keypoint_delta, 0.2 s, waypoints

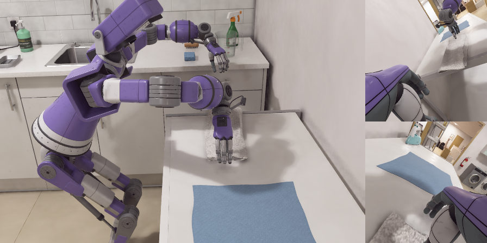R 135 686 1100, 6 99 -9, -9 -9 -99, 65, tips 15 5 124, 21 84 125, 4 84 125, -13 85 121. L 157 599 1762, 13 97 -23, -47 26 84, 45, tips 15 -17 125, 21 -77 126, 4 -77 125, -12 -77 121. Camera 712, -1 45 89, 100 3 0

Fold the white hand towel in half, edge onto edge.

R500496493500498501501502510t500504500i499501499m500500500r500500500 L500500500498501503501499495t500500500i500501500m500500500r500500500
